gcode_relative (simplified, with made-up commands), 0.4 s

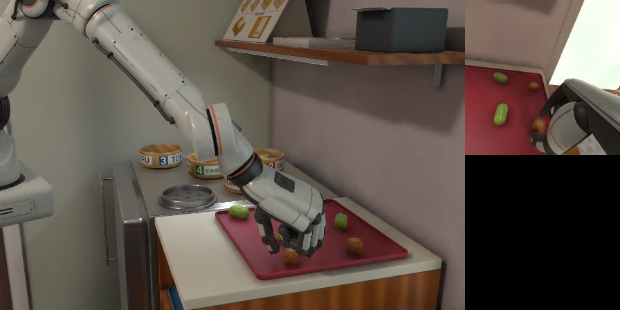R 475 -588 39, 22 21 -95, 68 -74 -1, 25, tips 21 34 176, 22 98 178, 9 62 105, -14 57 94, -30 56 85. Base. Camera -117 -1175 440, 59 77 -26, 79 -61 0

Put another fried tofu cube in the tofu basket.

G91 G1 X-0.3 Y-0.6 Z-4.2 A0.0 B0.0 C0.0 S14.7
M100 (thumb) 0.1 3.4 0.0
M100 (index) 0.2 -6.0 0.1
